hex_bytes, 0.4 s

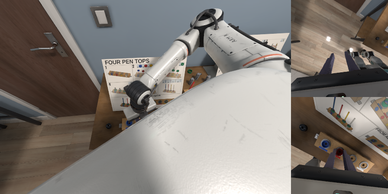R -22 510 183, 0 100 0, 88 0 48, 28. L -491 249 -79, 0 100 0, 75 0 66, 44. Base. Head -34 57. Camera 558, 0 83 55, 100 0 0

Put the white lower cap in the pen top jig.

8007FD7CF800800800A73800800800800800800A83800800800800800
